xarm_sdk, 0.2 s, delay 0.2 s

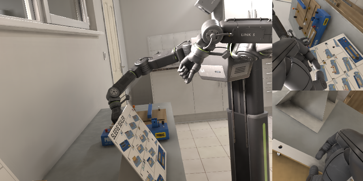R 546 -232 93, -24 10 -96, 50 87 -3, 7, tips 14 23 91, 15 50 92, 5 37 56, -8 35 50, -18 34 45. L 471 269 368, 57 -2 -82, 34 92 21, 0, tips 15 -31 91, 16 -48 92, 6 -37 62, -8 -34 56, -18 -33 50. Base. Camera 1009 1031 535, -40 -90 -18, -90 42 -13
right.set_servo_cartesian([546.0, -232.3, 92.6, -178.0, -15.1, 149.6])
right.set_gripper_position(74)
right.move_thumb(14.4, 23.5, 91.3)
right.move_index(15.0, 49.5, 92.4)
right.move_middle(5.4, 36.7, 55.7)
right.move_ring(-8.4, 34.8, 49.7)
right.move_little(-18.4, 34.0, 45.1)
left.set_servo_cartesian([471.0, 268.9, 367.6, 165.7, 32.1, 152.1])
left.set_gripper_position(0)
left.move_thumb(14.8, -31.0, 90.7)
left.move_index(16.0, -47.6, 92.0)
left.move_middle(5.6, -36.8, 62.4)
left.move_ring(-8.5, -34.0, 55.5)
left.move_little(-18.3, -33.2, 50.2)
base.move(0.0, 0.0, 0.0)

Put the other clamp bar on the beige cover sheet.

right.set_servo_cartesian([546.0, -233.1, 90.2, -176.9, -17.6, 149.8])
right.set_gripper_position(35)
right.move_thumb(14.3, 25.0, 89.9)
right.move_index(15.6, 45.0, 90.4)
right.move_middle(5.3, 36.6, 56.8)
right.move_ring(-8.5, 34.6, 50.0)
right.move_little(-17.4, 34.1, 45.0)
left.set_servo_cartesian([471.2, 269.0, 367.4, 165.6, 32.2, 152.1])
left.move_thumb(14.8, -31.1, 90.7)
left.move_index(16.0, -47.7, 92.1)
left.move_middle(5.5, -36.8, 62.5)
left.move_ring(-8.5, -34.0, 55.6)
left.move_little(-18.2, -33.2, 50.2)
base.move(-0.1, 0.0, 0.0)
